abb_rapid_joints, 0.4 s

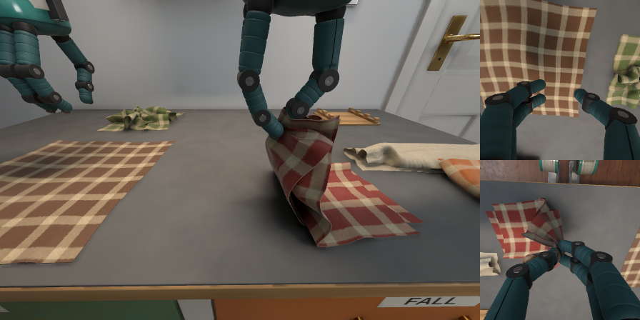R joints 109 49 -70 124 95 -90 3, 367 -40 284, 0 2 -100, -10 99 2, 0, tips 0 -7 146, 12 6 147, -12 5 148. L joints 101 82 -72 109 -83 87 51, 485 280 283, 0 1 -100, 100 1 0, 40, tips 0 29 145, 12 -28 147, -12 -28 147. Torso joints 406. Base. Head 0 30. Camera 189 1 336, 87 0 -50, 0 -100 0
T_ROB_R: MoveAbsJ [109.1,49.2,-70.1,124.1,94.7,-89.8,3.5], vmax, fine, tool0;
T_ROB_R: g_MoveTo 0.0;
T_ROB_R: Set_thumb [0.0,-6.7,146.3];
T_ROB_R: Set_index [11.5,6.3,147.3];
T_ROB_R: Set_middle [-11.5,4.5,147.8];
T_ROB_L: MoveAbsJ [101.1,81.6,-71.8,109.1,-82.8,86.7,51.4], vmax, fine, tool0;
T_ROB_L: g_MoveTo 40.2;
T_ROB_L: Set_thumb [0.0,29.1,145.1];
T_ROB_L: Set_index [11.5,-28.2,146.6];
T_ROB_L: Set_middle [-11.5,-28.2,146.6];
Set_torso [405.7];
Set_base [0.0,0.0,0.0];
Set_head [0.0,30.0];

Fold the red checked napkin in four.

T_ROB_R: MoveAbsJ [99.8,64.0,-66.0,130.8,93.6,-78.2,-6.2], vmax, fine, tool0;
T_ROB_R: g_MoveTo 0.1;
T_ROB_R: Set_thumb [0.0,20.6,129.8];
T_ROB_R: Set_index [11.5,-15.4,135.8];
T_ROB_R: Set_middle [-11.5,-17.9,135.2];
T_ROB_L: MoveAbsJ [101.1,81.7,-71.8,109.1,-82.8,86.8,51.3], vmax, fine, tool0;
T_ROB_L: Set_thumb [0.0,29.4,145.1];
T_ROB_L: Set_index [11.5,-28.1,146.4];
T_ROB_L: Set_middle [-11.5,-28.2,146.4];
Set_base [0.0,-0.2,0.0];
